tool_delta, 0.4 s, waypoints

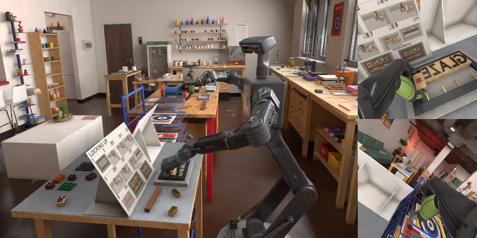R 12 338 1793, -51 86 -3, -86 -51 2, 37, tips 15 11 124, 15 82 126, 6 44 74, -10 40 66, -22 40 59. L -53 619 1259, 3 92 39, 99 4 -17, 28, tips 15 -18 124, 14 -77 125, 7 -45 63, -10 -43 56, -22 -42 51. Base. Camera 657, -1 26 96, 100 2 0

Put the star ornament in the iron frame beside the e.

R500500501500500500501t500500500i500501500m500500500r500501499l501500499 L499501503500500500504t500504500i500497500m500500501r500501500l500500500 B500500500
